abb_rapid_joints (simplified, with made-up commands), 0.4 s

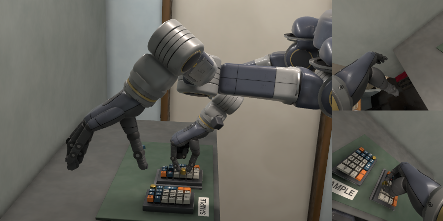R joints 16 66 -94 109 29 -94 88, 425 12 69, 1 0 -100, 100 3 1, 4, tips 15 33 124, 15 60 125, 6 44 69, -10 40 62, -21 40 56. L joints 5 96 70 75 -53 -101 -70, 523 482 287, 0 0 -100, -100 0 0, 96, tips 15 12 123, 21 -106 124, 4 -106 125, -13 -107 122, -28 -104 102. Torso joints 585. Base. Camera 344 1189 607, 11 -95 -30, -99 -12 2
T_ROB_R: MoveAbsJ [16.0,66.3,-93.7,108.7,28.8,-93.8,88.3], v10, fine, tool0;
T_ROB_R: g_MoveTo 3.9;
T_ROB_R: Set_thumb [15.1,33.1,124.0];
T_ROB_R: Set_index [15.5,60.5,125.3];
T_ROB_R: Set_middle [6.0,43.6,69.0];
T_ROB_R: Set_ring [-9.6,40.5,61.5];
T_ROB_R: Set_little [-21.2,39.6,55.7];
T_ROB_L: MoveAbsJ [4.7,95.9,70.1,74.8,-53.4,-101.0,-70.1], v10, fine, tool0;
T_ROB_L: g_MoveTo 96.0;
T_ROB_L: Set_thumb [15.1,12.0,123.1];
T_ROB_L: Set_index [21.1,-105.7,124.2];
T_ROB_L: Set_middle [4.0,-106.2,125.3];
T_ROB_L: Set_ring [-12.5,-106.9,121.5];
T_ROB_L: Set_little [-28.1,-104.4,102.2];
Set_torso [585.3];
Set_base [0.0,0.0,0.0];

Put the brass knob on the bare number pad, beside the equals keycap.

T_ROB_R: MoveAbsJ [28.3,69.1,-93.3,107.1,32.5,-84.7,78.1], v200, fine, tool0;
T_ROB_R: g_MoveTo 0.4;
T_ROB_R: Set_thumb [15.2,36.7,123.2];
T_ROB_R: Set_index [15.5,58.0,124.4];
T_ROB_R: Set_middle [5.9,43.4,69.4];
T_ROB_R: Set_ring [-10.5,41.3,61.1];
T_ROB_R: Set_little [-20.5,38.9,56.3];
T_ROB_L: MoveAbsJ [4.7,95.9,70.1,74.8,-53.3,-101.0,-70.1], v10, fine, tool0;
Set_base [-0.1,0.0,0.0];
